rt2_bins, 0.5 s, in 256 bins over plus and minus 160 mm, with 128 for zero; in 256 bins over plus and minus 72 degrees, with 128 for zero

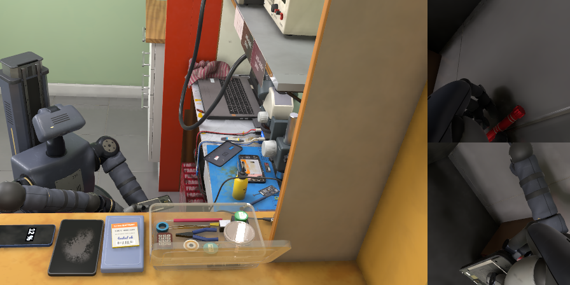R 458 98 517, 44 89 15, 18 8 -98, 1, tips 16 37 124, 20 53 126, 4 53 125, -11 50 120, -27 49 109. L 586 166 -3, -18 10 -98, -47 -88 0, 9, tips 18 -29 106, 18 -64 107, 6 -44 74, -10 -41 66, -21 -39 59. Camera 1371 -853 1711, -47 69 -55, 78 61 10

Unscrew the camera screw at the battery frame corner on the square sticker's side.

0 128 128 128 128 128 128 255 128 128 128 128 128 128 128 128 128 128 128 128 128 128 128 128 129 128 128 128 128 248 128 124 128 128 131 128 128 128 128 128 128 128 128 128 128
